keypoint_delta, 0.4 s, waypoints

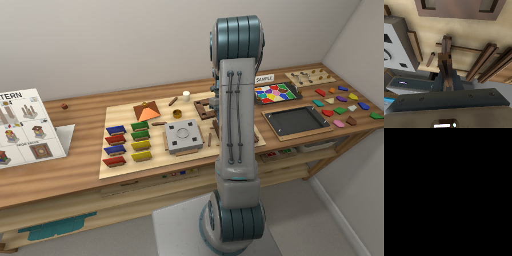R 139 597 503, 7 86 -50, 90 16 40, 19. Camera 682, 0 78 62, 100 0 0

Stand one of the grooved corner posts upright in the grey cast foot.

R464465481473515539441520546
